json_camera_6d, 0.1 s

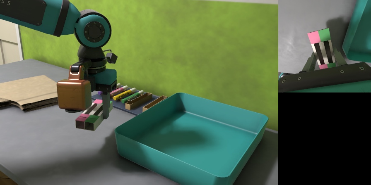R -118 54 735, -2 92 38, 97 11 -23, 50. Camera 1197, 2 -93 -37
{"arm": {"position": [-0.118, 0.054, 0.735], "rotation": [0.255, -0.364, 0.896, 0.967, 0.113, -0.229], "gripper": 0.050}}

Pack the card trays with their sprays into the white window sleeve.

{"arm": {"position": [-0.119, 0.034, 0.727], "rotation": [-0.203, -0.375, 0.904, 0.979, -0.065, 0.193], "gripper": 0.049}}
